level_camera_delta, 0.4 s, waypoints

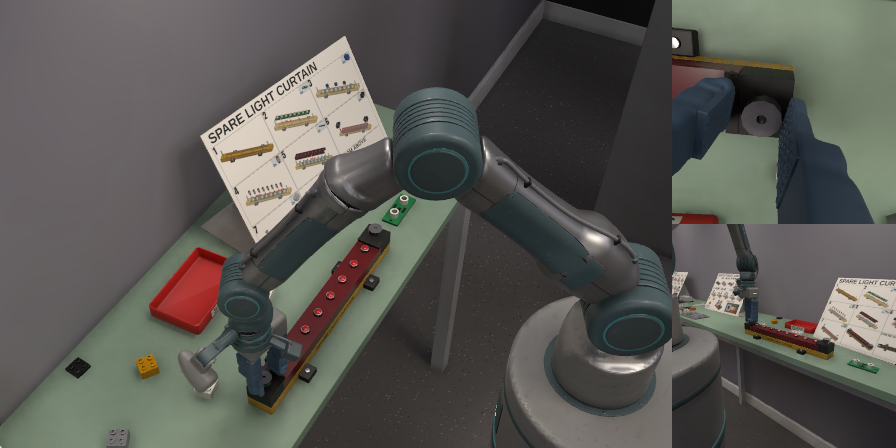R -132 1208 818, 1 100 0, -65 1 -76, 36. Base. Camera 1276, 0 71 70, 100 0 0

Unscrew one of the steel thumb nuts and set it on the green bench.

R495501513501607501500 B501500500
